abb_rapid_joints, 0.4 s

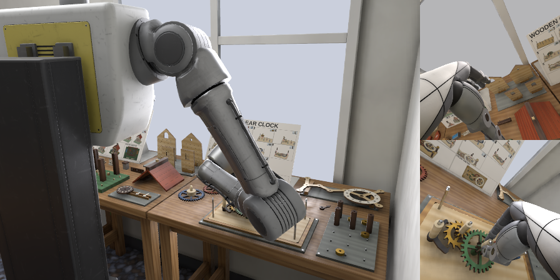R joints -6 35 -40 118 -17 -82 76, 439 -303 73, 1 -8 -100, 88 -48 5, 1, tips 16 38 134, 17 61 136, 7 48 68, -11 47 60. L joints 79 66 -88 123 47 -65 87, 649 202 370, 0 0 -100, -100 0 0, 104, tips 9 10 133, 25 -112 135, 6 -113 135, -11 -113 131. Torso joints 911. Base. Camera -565 -525 607, 90 32 -29, 33 -94 -2
T_ROB_R: MoveAbsJ [-5.6,35.1,-40.2,117.7,-17.2,-82.2,76.1], vmax, fine, tool0;
T_ROB_R: g_MoveTo 0.8;
T_ROB_R: Set_thumb [16.5,37.7,133.5];
T_ROB_R: Set_index [17.2,61.2,135.8];
T_ROB_R: Set_middle [6.9,48.2,68.0];
T_ROB_R: Set_ring [-10.6,46.7,60.3];
T_ROB_L: MoveAbsJ [79.5,66.3,-88.2,122.6,46.7,-65.5,87.4], vmax, fine, tool0;
T_ROB_L: g_MoveTo 103.7;
T_ROB_L: Set_thumb [8.8,9.9,133.1];
T_ROB_L: Set_index [24.9,-112.5,134.8];
T_ROB_L: Set_middle [6.5,-112.5,135.3];
T_ROB_L: Set_ring [-11.4,-113.2,131.3];
Set_torso [910.6];
Set_base [0.0,0.0,0.0];

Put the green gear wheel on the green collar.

T_ROB_R: MoveAbsJ [-5.6,34.9,-40.3,116.4,-17.5,-81.1,76.4], vmax, fine, tool0;
T_ROB_R: g_MoveTo 0.0;
T_ROB_R: Set_thumb [18.5,45.7,131.5];
T_ROB_R: Set_index [19.2,52.2,132.8];
T_ROB_R: Set_middle [6.8,48.0,67.9];
T_ROB_R: Set_ring [-10.6,46.1,60.4];
Set_base [-0.1,0.2,0.0];
